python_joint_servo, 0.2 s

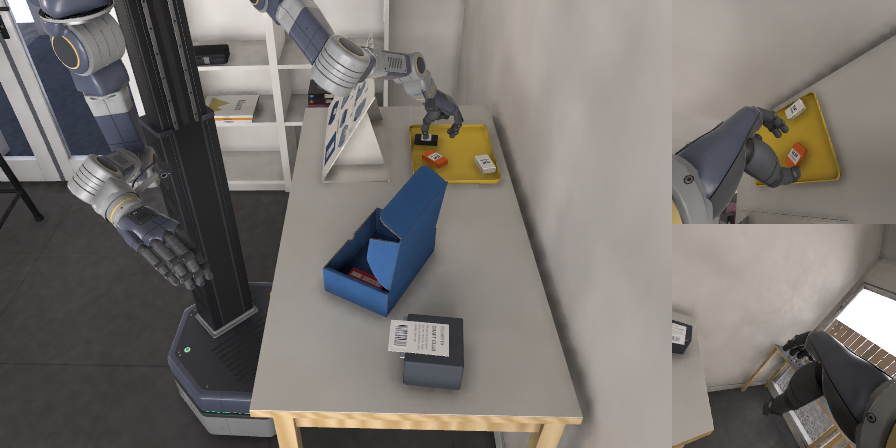R joints -19 1 50 116 43 -58 -41, 501 -291 1110, 58 7 -81, 81 11 58, 88, tips 15 -5 125, 21 98 126, 4 98 125, -12 99 122, -28 99 105. L joints -7 73 119 98 -43 -35 -57, 326 523 948, -17 3 -98, -44 -89 5, 57, tips 15 -11 124, 23 -83 125, 6 -83 125, -10 -40 66, -21 -39 59. Torso joints 739. Base. Camera 1172 -515 1768, -60 47 -65, 65 76 -5
right.servo_j([-0.339, 0.024, 0.878, 2.029, 0.755, -1.016, -0.719])
right.gripper.move(0.088)
right.move_thumb(0.015, -0.005, 0.125)
right.move_index(0.021, 0.098, 0.126)
right.move_middle(0.004, 0.098, 0.125)
right.move_ring(-0.012, 0.099, 0.122)
right.move_little(-0.028, 0.099, 0.105)
left.servo_j([-0.129, 1.269, 2.081, 1.716, -0.744, -0.609, -0.986])
left.gripper.move(0.057)
left.move_thumb(0.015, -0.011, 0.124)
left.move_index(0.023, -0.083, 0.125)
left.move_middle(0.006, -0.083, 0.125)
left.move_ring(-0.010, -0.040, 0.066)
left.move_little(-0.021, -0.039, 0.059)
torso.move(0.739)
base.move(0.000, 0.000, 0.000)

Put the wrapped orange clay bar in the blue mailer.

right.servo_j([-0.339, 0.026, 0.878, 2.029, 0.754, -1.018, -0.718])
left.servo_j([0.026, 1.314, 2.102, 1.610, -0.952, -0.473, -0.821])
left.gripper.move(0.056)
left.move_index(0.024, -0.083, 0.125)
left.move_middle(0.007, -0.082, 0.125)
left.move_ring(-0.010, -0.040, 0.067)
